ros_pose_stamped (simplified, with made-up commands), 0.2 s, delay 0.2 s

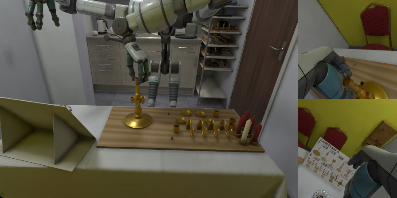R 604 -510 488, 0 0 -100, 100 0 0, 119, tips 21 -14 152, 30 130 154, 6 130 155. L 619 -85 255, 0 0 -100, -57 -82 0, 30, tips 21 -33 153, 34 -83 155, 9 -83 154. Base. Camera 1419 96 565, -88 -14 -46, -16 99 1
right_pose: {position: {x: 0.6039, y: -0.5098, z: 0.4875}, orientation: {x: -0.707, y: -0.707, z: 0.001, w: 0.001}}
right_gripper: {position: 0.1190}
right_thumb: {thumb_x: 0.0213, thumb_y: -0.0136, thumb_z: 0.1519}
right_index: {index_x: 0.0300, index_y: 0.1296, index_z: 0.1536}
right_middle: {middle_x: 0.0057, middle_y: 0.1303, middle_z: 0.1545}
left_pose: {position: {x: 0.6193, y: -0.0851, z: 0.2547}, orientation: {x: 0.955, y: -0.297, z: 0.002, w: 0.000}}
left_gripper: {position: 0.0296}
left_thumb: {thumb_x: 0.0213, thumb_y: -0.0333, thumb_z: 0.1527}
left_index: {index_x: 0.0336, index_y: -0.0835, index_z: 0.1548}
left_middle: {middle_x: 0.0090, middle_y: -0.0832, middle_z: 0.1544}
base: {forward: 0.0000, left: 0.0000, turn_left: 0.000}

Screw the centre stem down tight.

right_pose: {position: {x: 0.6039, y: -0.5096, z: 0.4879}, orientation: {x: -0.707, y: -0.707, z: 0.001, w: 0.000}}
left_pose: {position: {x: 0.6191, y: -0.0847, z: 0.2552}, orientation: {x: 0.948, y: -0.319, z: 0.001, w: -0.001}}
left_gripper: {position: 0.0209}
left_thumb: {thumb_x: 0.0213, thumb_y: -0.0363, thumb_z: 0.1537}
left_index: {index_x: 0.0336, index_y: -0.0775, index_z: 0.1548}
left_middle: {middle_x: 0.0091, middle_y: -0.0782, middle_z: 0.1544}
base: {forward: 0.0001, left: 0.0001, turn_left: 0.000}
